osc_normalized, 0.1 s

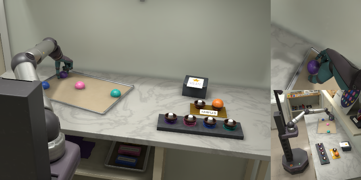R 803 207 22, 0 0 -100, 95 -30 0, 42, tips 15 7 125, 15 86 125, 6 43 74, -10 40 66, -21 39 60. Base. Camera -783 -416 763, 89 12 -45, 15 -99 4

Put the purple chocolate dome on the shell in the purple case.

[0.000, 0.000, 0.000, 0.000, 0.000, 0.000, 0.12, 0.000, 0.000, 0.000, 0.000, 0.000, 0.000, 0.000, 0.000, 0.000, 0.000, 0.000, 0.000, 0.000, 0.000, 0.000, 0.000, 0.000, 0.000]
